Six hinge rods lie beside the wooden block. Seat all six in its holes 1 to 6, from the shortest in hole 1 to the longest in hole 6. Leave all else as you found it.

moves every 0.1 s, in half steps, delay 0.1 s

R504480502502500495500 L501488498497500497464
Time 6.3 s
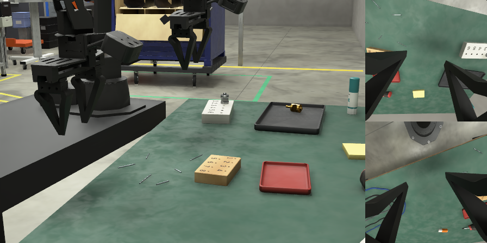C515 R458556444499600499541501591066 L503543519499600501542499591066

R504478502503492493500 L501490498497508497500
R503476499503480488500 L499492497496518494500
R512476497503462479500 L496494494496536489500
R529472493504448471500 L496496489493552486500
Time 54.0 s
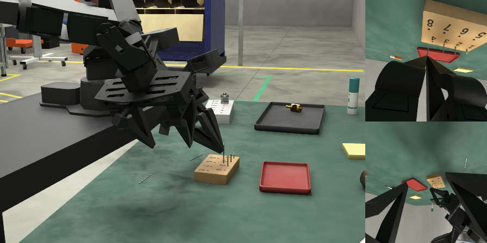C515 R496561437536587533418512556066 L516573466564571471543498590001

hold
hold
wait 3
L504496502
L503500503
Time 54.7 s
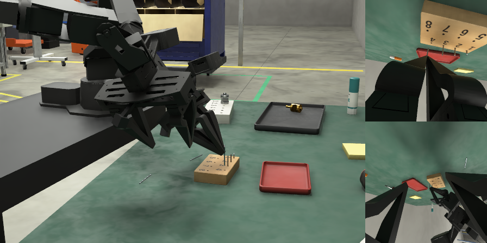C515 R496561437536587533418512556066 L517573466564571471543498590001

L505502504
L505500502
L506498501
L504496500
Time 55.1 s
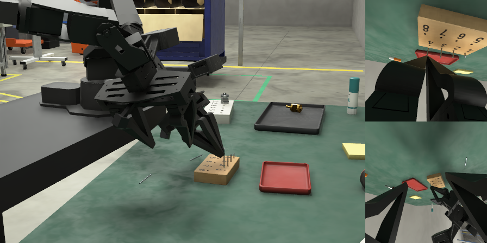C515 R496561437536587533418512556066 L517575467564571471543498590001

hold
hold
L503492497
hold
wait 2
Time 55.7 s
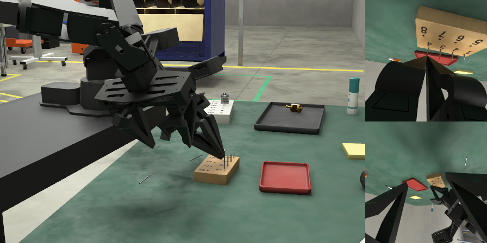C515 R496561437536587533418512556066 L517575467564571471543498590001

hold
L506492496
hold
L506494496
L504492495
L504494495
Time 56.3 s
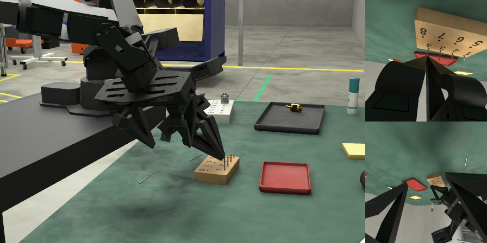C515 R496561437536587533418512556066 L517576467564571471543498590001

L503494497
L503498497
L503498497
L503498497
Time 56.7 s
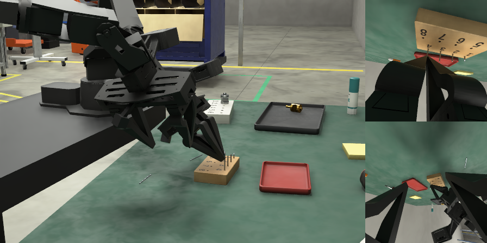C515 R496561437536587533418512556066 L517577467564571471543498590001

hold
hold
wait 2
L505494498
L505498498
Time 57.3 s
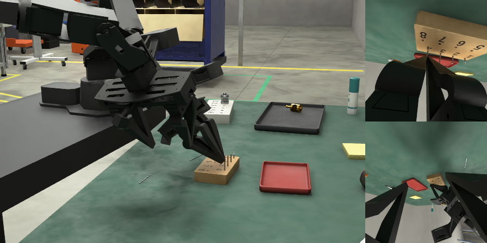C515 R496561437536587533418512556066 L517577467564571471543498590001

L505500498
L503500497
L503498497
L503496499499500497514
